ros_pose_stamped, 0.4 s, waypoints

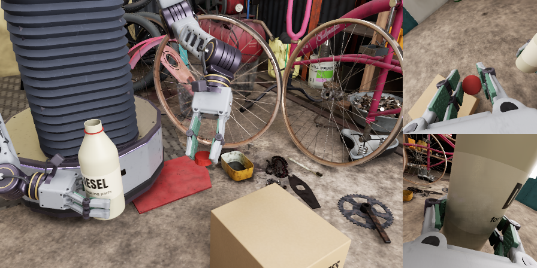R 543 -32 303, 46 87 -17, 88 -47 -1, 79. L 652 163 427, 51 -49 -71, -69 -73 0, 38. Camera 1175 -122 803, -77 41 -49, 47 88 0
right_pose: {position: {x: 0.5426, y: -0.0321, z: 0.3035}, orientation: {x: -0.657, y: -0.393, z: -0.550, w: 0.333}}
right_gripper: {position: 0.0793}
left_pose: {position: {x: 0.6515, y: 0.1634, z: 0.4274}, orientation: {x: 0.859, y: -0.340, z: 0.354, w: 0.142}}
left_gripper: {position: 0.0381}

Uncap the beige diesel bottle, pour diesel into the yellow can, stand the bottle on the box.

right_pose: {position: {x: 0.5427, y: -0.0323, z: 0.3043}, orientation: {x: -0.657, y: -0.393, z: -0.551, w: 0.333}}
right_gripper: {position: 0.0676}
left_pose: {position: {x: 0.6837, y: 0.2234, z: 0.3525}, orientation: {x: 0.888, y: -0.259, z: 0.366, w: 0.103}}
left_gripper: {position: 0.0285}
